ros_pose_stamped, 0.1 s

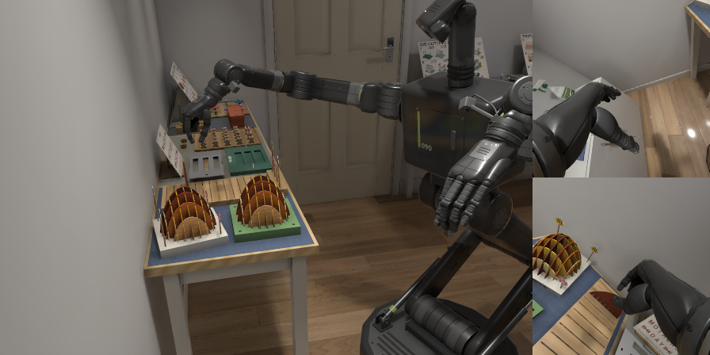R 613 -470 214, 12 -1 -99, 99 -8 12, 4, tips 15 33 124, 15 61 126, 6 44 74, -10 41 66, -22 39 60. L 384 300 231, 0 0 -100, -100 0 0, 96, tips 15 12 123, 21 -106 124, 4 -106 125, -13 -107 122, -28 -104 102. Base. Camera 1027 755 629, -43 -81 -40, -87 49 -5
right_pose: {position: {x: 0.6135, y: -0.4696, z: 0.2142}, orientation: {x: 0.734, y: 0.676, z: 0.041, w: 0.041}}
right_gripper: {position: 0.0037}
right_thumb: {thumb_x: 0.0150, thumb_y: 0.0334, thumb_z: 0.1243}
right_index: {index_x: 0.0154, index_y: 0.0607, index_z: 0.1257}
right_middle: {middle_x: 0.0064, middle_y: 0.0436, middle_z: 0.0738}
right_ring: {ring_x: -0.0100, ring_y: 0.0406, ring_z: 0.0656}
right_little: {little_x: -0.0216, little_y: 0.0389, little_z: 0.0596}
left_pose: {position: {x: 0.3839, y: 0.3003, z: 0.2309}, orientation: {x: 0.707, y: -0.707, z: -0.001, w: 0.000}}
left_gripper: {position: 0.0960}
left_thumb: {thumb_x: 0.0151, thumb_y: 0.0120, thumb_z: 0.1231}
left_index: {index_x: 0.0211, index_y: -0.1057, index_z: 0.1242}
left_middle: {middle_x: 0.0040, middle_y: -0.1062, middle_z: 0.1253}
left_ring: {ring_x: -0.0125, ring_y: -0.1069, ring_z: 0.1216}
left_little: {little_x: -0.0281, little_y: -0.1044, little_z: 0.1022}
base: {forward: 0.0000, left: 0.0000, turn_left: 0.000}

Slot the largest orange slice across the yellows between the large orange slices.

right_pose: {position: {x: 0.6263, y: -0.4993, z: 0.2050}, orientation: {x: 0.790, y: 0.610, z: 0.034, w: 0.046}}
right_gripper: {position: 0.0030}
right_thumb: {thumb_x: 0.0150, thumb_y: 0.0331, thumb_z: 0.1242}
right_index: {index_x: 0.0153, index_y: 0.0611, index_z: 0.1254}
right_middle: {middle_x: 0.0063, middle_y: 0.0432, middle_z: 0.0736}
right_ring: {ring_x: -0.0101, ring_y: 0.0408, ring_z: 0.0651}
right_little: {little_x: -0.0214, little_y: 0.0388, little_z: 0.0597}
left_pose: {position: {x: 0.3839, y: 0.3004, z: 0.2304}, orientation: {x: 0.707, y: -0.707, z: 0.000, w: 0.000}}
